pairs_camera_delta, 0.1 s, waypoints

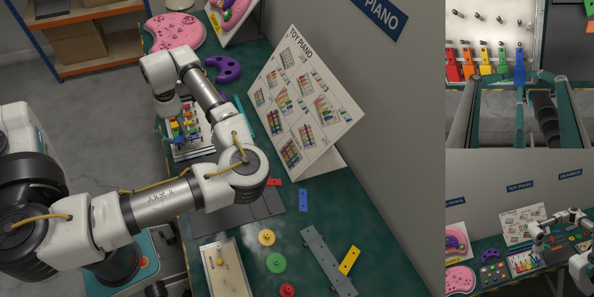R -148 -31 964, 6 58 81, -25 80 -55, 29, tips 0 -21 199, 18 10 200, -18 11 199. Base. Camera 812, -5 -58 -82

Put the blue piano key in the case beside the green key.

position x=+0 y=+4 z=+7 rotation rx=-0.1 ry=+0.5 rz=-0.4 grip=-14 thumb thumb_x=+0 thumb_y=+5 thumb_z=-2 index index_x=-7 index_y=-6 index_z=-2 middle middle_x=+6 middle_y=-4 middle_z=-2 | base forward=+0 left=-1 turn_left=+0.0
